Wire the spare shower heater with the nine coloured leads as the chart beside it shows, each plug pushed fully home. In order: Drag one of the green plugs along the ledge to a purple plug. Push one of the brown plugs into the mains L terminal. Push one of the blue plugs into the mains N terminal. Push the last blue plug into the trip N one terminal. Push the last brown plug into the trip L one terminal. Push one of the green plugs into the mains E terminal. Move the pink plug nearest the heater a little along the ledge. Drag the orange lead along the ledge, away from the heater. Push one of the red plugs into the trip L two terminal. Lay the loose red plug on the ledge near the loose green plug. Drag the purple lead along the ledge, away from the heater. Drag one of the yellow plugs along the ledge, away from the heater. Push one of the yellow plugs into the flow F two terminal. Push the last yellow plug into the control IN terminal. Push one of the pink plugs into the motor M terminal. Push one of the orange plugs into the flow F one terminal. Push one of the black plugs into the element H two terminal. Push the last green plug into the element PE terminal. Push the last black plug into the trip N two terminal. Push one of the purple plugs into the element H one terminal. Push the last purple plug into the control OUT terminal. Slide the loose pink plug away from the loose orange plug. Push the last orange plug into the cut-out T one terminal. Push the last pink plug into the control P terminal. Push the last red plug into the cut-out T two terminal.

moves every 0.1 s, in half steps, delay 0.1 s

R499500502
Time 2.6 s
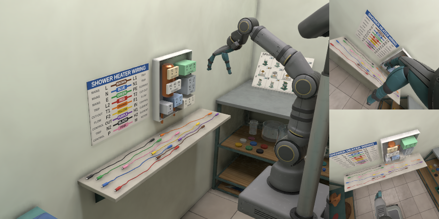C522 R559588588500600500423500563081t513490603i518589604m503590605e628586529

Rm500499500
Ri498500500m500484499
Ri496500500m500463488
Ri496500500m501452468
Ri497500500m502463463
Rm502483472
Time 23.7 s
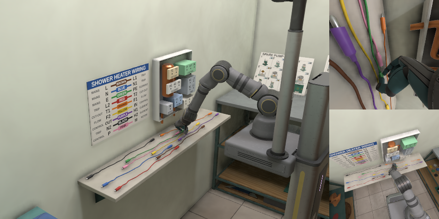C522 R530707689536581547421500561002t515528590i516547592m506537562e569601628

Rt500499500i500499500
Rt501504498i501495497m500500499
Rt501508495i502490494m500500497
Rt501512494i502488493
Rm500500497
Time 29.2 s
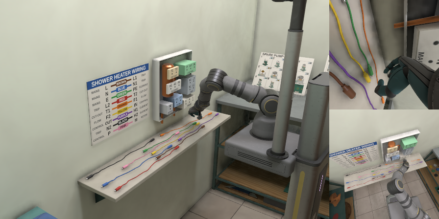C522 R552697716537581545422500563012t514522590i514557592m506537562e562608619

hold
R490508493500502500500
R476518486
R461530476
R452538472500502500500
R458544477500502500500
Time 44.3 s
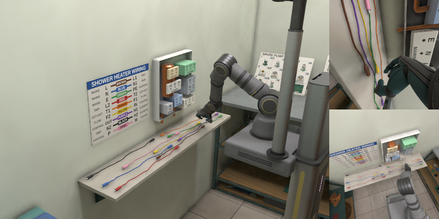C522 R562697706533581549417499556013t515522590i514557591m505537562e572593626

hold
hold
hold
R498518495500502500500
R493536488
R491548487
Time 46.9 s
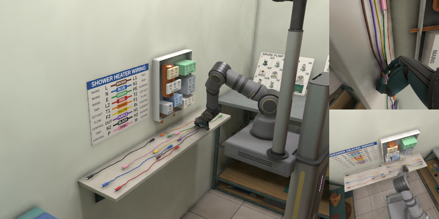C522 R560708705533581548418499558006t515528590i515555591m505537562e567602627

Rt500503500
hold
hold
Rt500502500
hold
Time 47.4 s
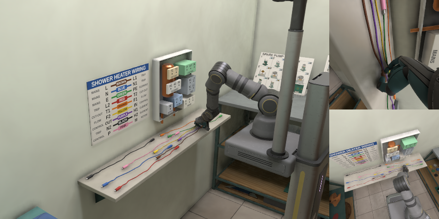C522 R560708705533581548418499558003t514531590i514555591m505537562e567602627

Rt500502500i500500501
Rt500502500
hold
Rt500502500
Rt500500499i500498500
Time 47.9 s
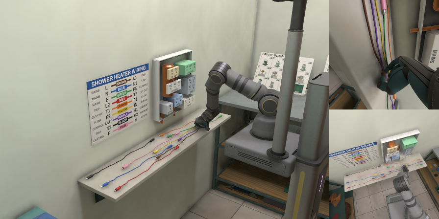C522 R560708704533581548418499558001t514532591i514555591m505537562e567602627

Rt501504497i501493498m500500498
Rt502509494i502489495m500500497
Rt502510494i502488495
Rm500500497
hold
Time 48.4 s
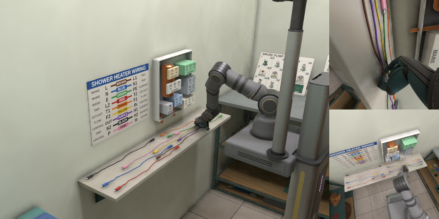C522 R560708705533581548418499558000t515534589i515554590m505537559e567602627

Rm500500497
hold
Rm500500497
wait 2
Rm500500498
hold
R505500498
R505492498
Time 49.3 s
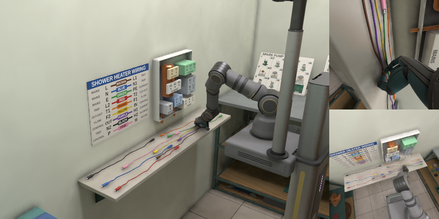C522 R560708705533581548418499558000t515534589i515554591m505537553e567602627

R504484500
R502478501
R501472503t501506496i502492497m500501499
R500474500t500503498i501495498
hold
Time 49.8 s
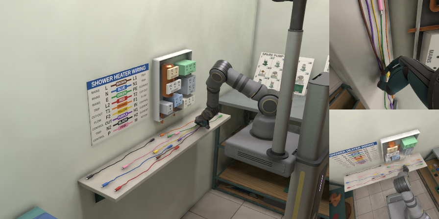C522 R560705705534581548418500558000t515533590i515554591m505538553e569599626

R500490500
Rt500504498
hold
hold
hold
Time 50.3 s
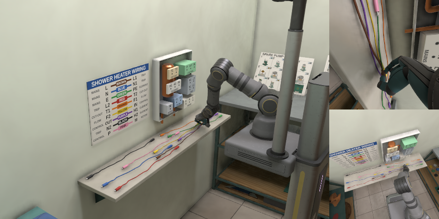C522 R560703704534581548418500558001t515533590i515553591m505538552e569598626

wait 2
R502496501
R501486503
R503472508502500501500
R509460531502498501500
R517454555504496502500
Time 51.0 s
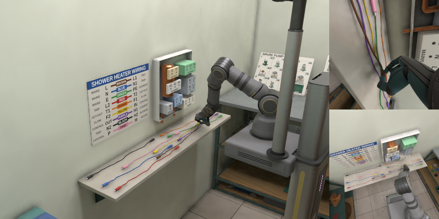C522 R560700706534581548418500558001t515533590i515553591m505538552e571596626

R530452584505494503500
R540454604507492504500
R552452615509490504500
R562452618512488504500
R572450616512484504500
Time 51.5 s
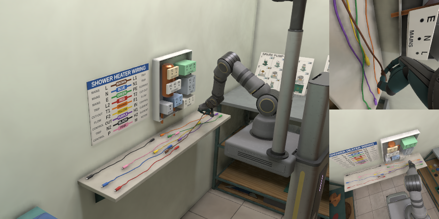C522 R568691725529579554415495553000t515533590i515553591m505538552e581592639

R574450612513480502500t501506497i501495498
R569448603513470502500i501494498
R558446591514462503500t501508496i501493497e587502559
R538450568512454504500t501509495i501492496e574504545
R514458540508450502500t502510494i502491495e557506533
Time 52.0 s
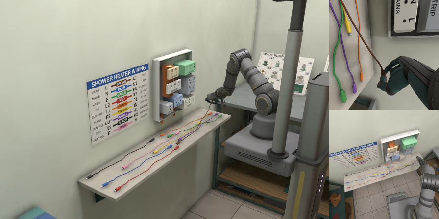C522 R579680745516574565407490534000t515533590i515553591m505538552e598591652

R489470513503446499500t502511494i502489495e540506522
R470476492500446500500e526504515
R458482477496446498500
R450486466496446498500
R447488458495446497500t501508496i501493497
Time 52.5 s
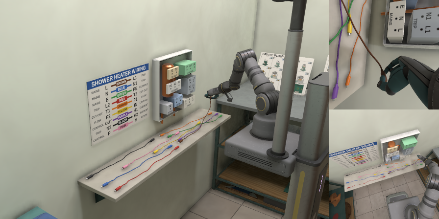C522 R574675744492574567400490499000t515533590i515553591m505538552e603592655

R445490453493446496500t501509495i502492496
R445492448492448494500t501510494i502491495
R449494446492448494500t501511493i502490495
R454494444493448492500
R459494444491448491500
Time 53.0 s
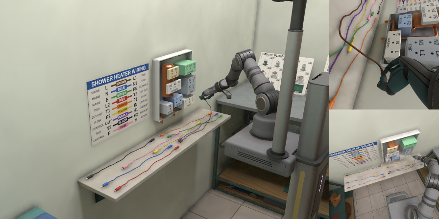C522 R563674734472577558407493465000t515533590i515553591m505538552e602593655

R468494444492448489500
R472494444490448488500
R478494445493448488500t501508496i501493497
R482496446491450487500t502509495i501492496
R488498452493454488500t502510494i501490495
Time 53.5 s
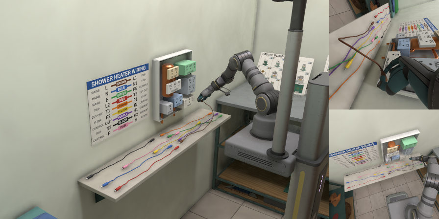C522 R557673722461582542424497435000t515533590i515553591m505538552e599594655

R489498459493458488500t502511494
R487502471496464489500t501509495i501492496
R485504481498472490500t501506497i501495498
R487504491t501505497i501496498
hold
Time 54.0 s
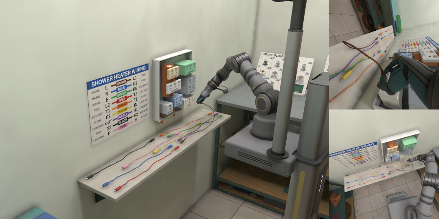C522 R554673716459586530441500419000t515533590i515553591m505538552e597597656

R496500500498498499500
hold
hold
Ri501495498
hold
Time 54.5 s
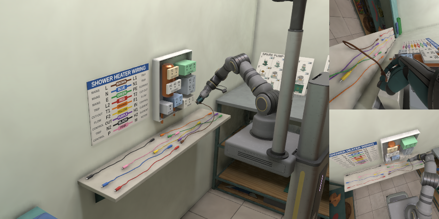C522 R554674716459587529442500419000t515533590i515553591m505538552e596598656

hold
R500498500t500506497
hold
hold
hold
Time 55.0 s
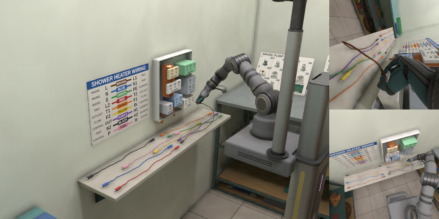C522 R554673716459587529442500419000t515533590i515553591m505538552e596598656

hold
R497496505
R495494511500502500500
R492492516500504500500
R490490515500506500500
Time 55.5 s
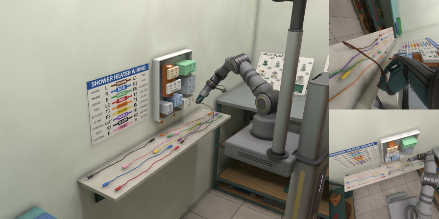C522 R553673717459587529441500419000t515533590i515553591m505538552e596599656

R490492515
R489496513
R488498510
R489500508
R489498508
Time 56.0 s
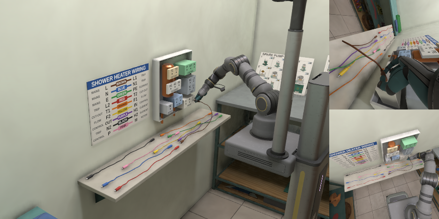C522 R551672720460587530439500420000t515533590i515553591m505538552e596600657

R489498508
hold
R493500505t501507496i500493497
Rt502508495i501492496
Rt501509495i501491496
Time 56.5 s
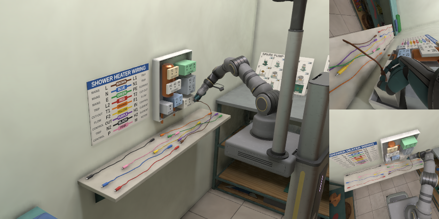C522 R550672721460587530440500420000t516533590i515553591m505538552e596602658

Rt501510495i502489495
Rt501511494i502488494
Rt501513492i502487493
R496500504500492500500t502516489i504483490
R492502507500484500500t502517489
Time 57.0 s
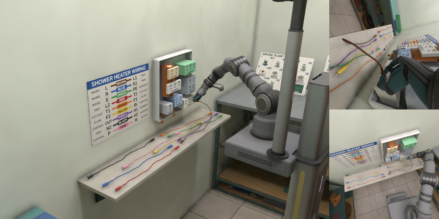C522 R550672721460587530440500420000t516533590i515553591m505538552e596602658

R490502511500478500500i504483490
R488502512500478500500
R488502512502482501500
R486502511502488501500
R484502510
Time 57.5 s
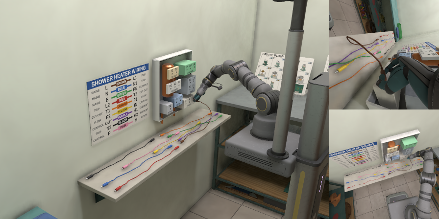C522 R548672721456587524451500413000t519534590i515553591m505538552e596609661

R483502512
hold
R491500509500500500500
Rt497515490
hold
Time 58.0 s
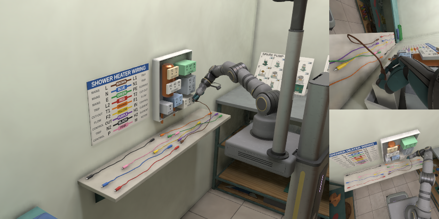C522 R547672722456586524453500412000t519534589i515553591m505538552e596611662

R493500505
hold
Rt498512492i503486493
R496500503t499504498i501495498
R500502500t500499500i499500500
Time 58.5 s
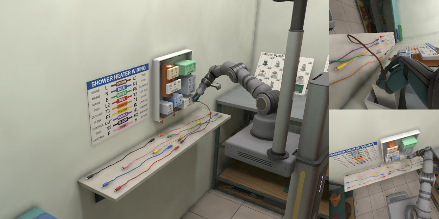C522 R547672722456586524452500412000t519534589i517553591m505538552e596611662

Rt500498500i499501500
R501500498t500498500i499502500
R504494497
R506484496
R512472495
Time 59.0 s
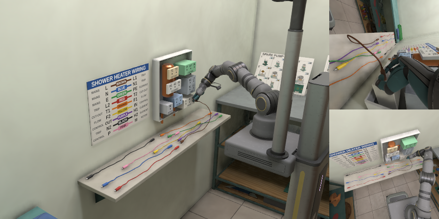C522 R548671722456586524452500412002t519532590i515555591m505538552e596610662

R514466494t500499500i500499500
R512472495t498495501i500498501m500499504
Rt497494501m500499505
Rt496495501
Rm500500505
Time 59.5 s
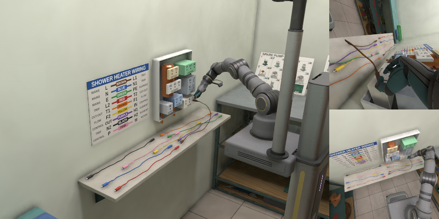C522 R549667721456586524452500412006t517527590i515554592m505537557e596606660

Rm500500505
Rt499499500
R501496498m500500503
R500486487501508498500
R496476471501518498500
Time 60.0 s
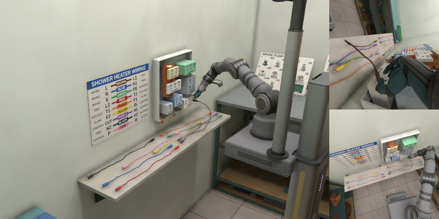C522 R549666721456586525452500412007t515526591i515554592m505537562e596605660

R490474453502530496500
R483478440501538494500
R476490432501544494500
R470500429502548492500
R464510429500550491500
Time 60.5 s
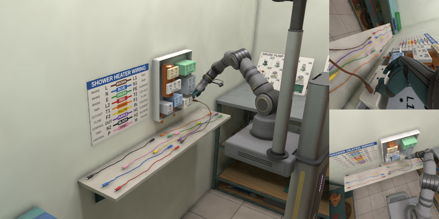C522 R546663711466587535432503427007t515526591i515554592m505537562e594587646

R459518429500550491500
R458526428500550491500
R456530427500550491500
R457532425499550493500
R455532424501550494500
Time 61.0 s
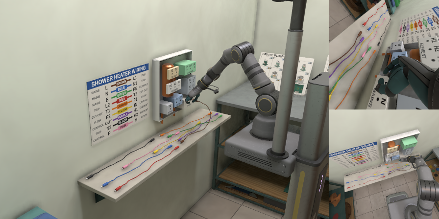C522 R538668697485589544411508454007t515526591i515554592m505537562e593578632

R456534422501550494500
R456534422502550492500
R459534421502550492500
R459534421502550492500
R459532420503552495500
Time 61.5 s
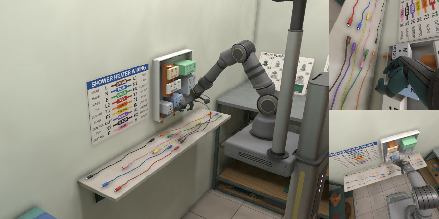C522 R530675682505588546402512487007t515526591i515554592m505537562e590576622

R459534417502552496500
R459534417504552497500e456518436
R457534416505550498500e448526430
R456532418509550500500e446532429
R455532420512550504500e449534437
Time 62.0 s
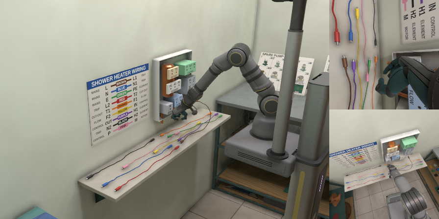C522 R522682665523587544403514522007t515526591i515554592m505537562e582579611

R454532421513550504500e450540444
R454534421515548505500
R456536422515546505500
R459538424517546506500
R465540431517542506500
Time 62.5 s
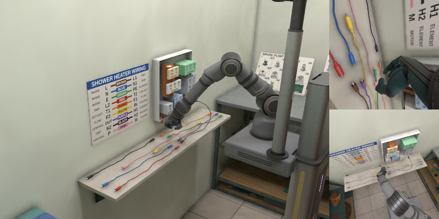C522 R514688650534584543416507553007t515526591i515554592m505537562e572588601

R471542441515538505500
R482544455512530504500
R490544471510522503500
R496532485
hold
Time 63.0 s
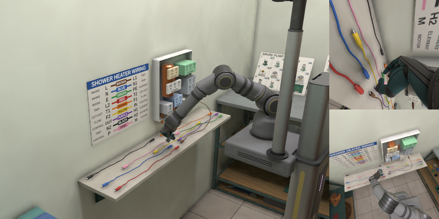C522 R510696641541581542428500569007t515526591i515554592m505537562e565600595

hold
hold
hold
R498520499500494500500t499496500i499503500
R495538497500486500500
R495548497500482500500i500503500
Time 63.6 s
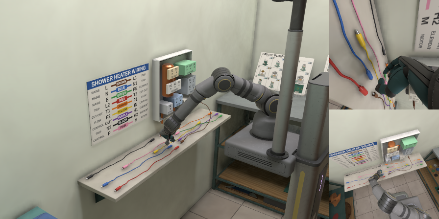C522 R510698641540581543428499569009t514524591i514555592m505537562e564602594

R497548501500484500500t500499500
R502540505
R504532506
R504524506
R503516504
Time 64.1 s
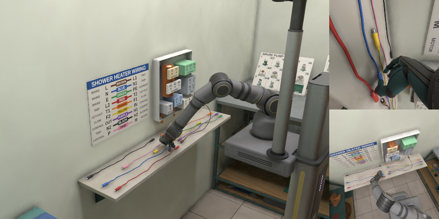C522 R509707641537581546422499563012t514522591i515557592m505537562e562607592

hold
hold
hold
hold
hold
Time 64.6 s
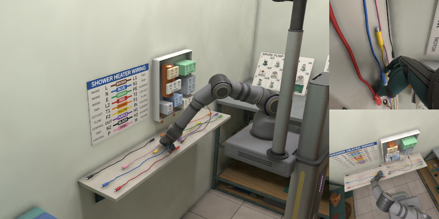C522 R509708641537581546422499563012t514522590i514557591m505537562e562608592

hold
Rt501503500i500497500
Rt501505500i501495500
hold
Ri501495500
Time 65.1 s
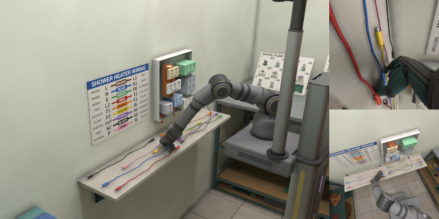C522 R509708641536581546422499563008t514525590i515555591m505537562e562608592

Ri500495500
hold
Rt500501500i500496500
Rt500502500i500496500
Ri500496500
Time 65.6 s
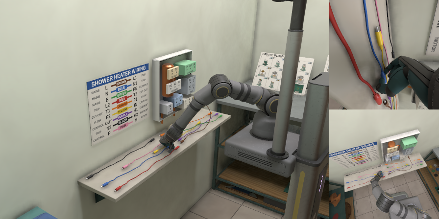C522 R509708641536581546422499563004t514527590i515550591m505537562e562608592

Rt500501499i500498499
Rt501506497i501493497m500500498
Rt502511495i502489494m500500497
Rt502511495i502488494
Rm500500497
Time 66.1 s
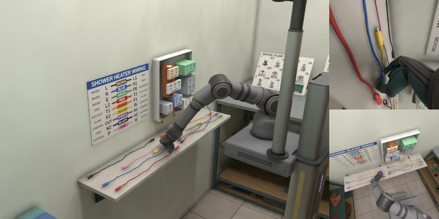C522 R509708641536581546422499563002t514528590i515549591m505537560e562608592

Rm500500497
Rt502511495
Rt502511495m500500497
hold
hold
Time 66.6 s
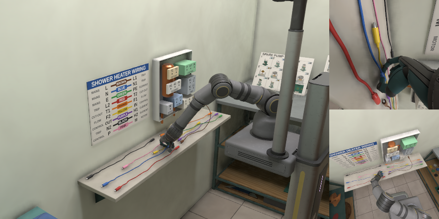C522 R509707642536581546423498563000t514529589i520547591m505537556e562607592

Rm500500498
hold
hold
R502506496m500501498
R501494498497498496500
R504480504
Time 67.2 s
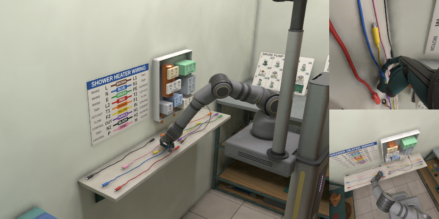C522 R510707642536581546423498563000t514529589i520547591m505537553e562607592

R514462525493494496500
R527448549487492498500
R541442576481488497500t502507497i496493496
R552440593478484496500t502504499i495495498
R562440604476482495500t502505498i496494497
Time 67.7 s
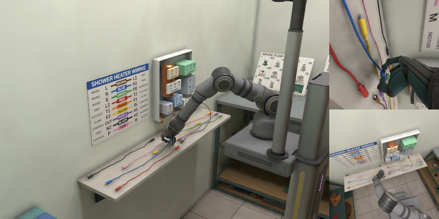C522 R513700649535584542419504559001t513530589i519548592m505538552e567596599

R571442609477478497500t502507497i500492495
R575444611480476499500t502509495i502490494
R577448610482472500500t501511495i502489494
R577450610487468500500t501512494i502488493
R577452610490462502500
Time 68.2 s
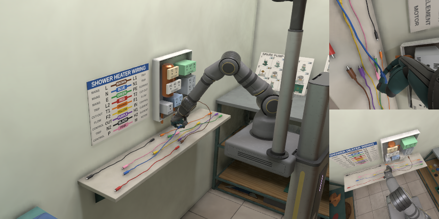C522 R527689669531588535411513544002t514529590i517548592m505538552e578583612

R574454608494458504500e557468566
R567458603497454505500i499489493
R558462595499450506500
R550468585501450507500
R541472576501448507500
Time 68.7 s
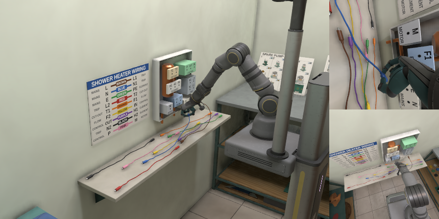C522 R539680690517590540402512515000t512530589i518547592m505538552e586579624

R534476566501448507500
R528480556501448507500
R523482549504448506500
R518484540504450506500
R514486534504450506500
